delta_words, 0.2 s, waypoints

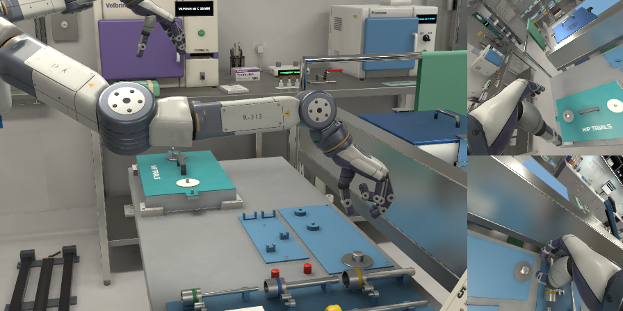R 241 409 997, 0 100 1, 100 1 -3, 29, tips 15 25 124, 24 69 125, 6 68 125, -10 40 66, -21 39 59. L -188 166 1487, 0 100 1, -88 0 -47, 96, tips 15 12 123, 21 -106 124, 4 -106 125, -13 -107 122, -28 -104 102. Base. Camera 526, 0 29 96, 100 1 0

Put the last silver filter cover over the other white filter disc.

R left 2 up 3 away 8 tipaway 0 close 1t500499500i500501500m500500500r500500500l500501499 L left 2 down 1 away 9 tipnear 1t500500500 B501503501
